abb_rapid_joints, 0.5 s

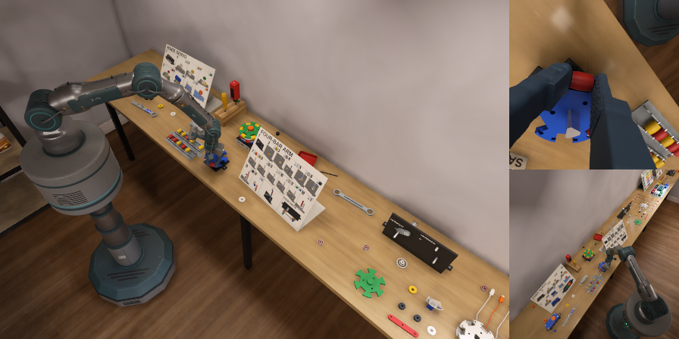R joints 87 74 75 7 39 -69, 81 -589 875, 7 16 -98, 40 90 17, 27. Torso joints 426. Base. Camera -1134 -637 2235, 64 -10 -77, -16 -99 -1
MoveAbsJ [87.0,74.2,75.4,7.3,39.4,-69.3], vmax, fine, tool0;
g_MoveTo 27.5;
Set_torso [426.5];
Set_base [0.0,0.0,0.0];

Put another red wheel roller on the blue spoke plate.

MoveAbsJ [80.6,64.8,87.9,4.3,36.5,-78.3], vmax, fine, tool0;
g_MoveTo 30.5;
Set_base [0.1,0.1,0.0];
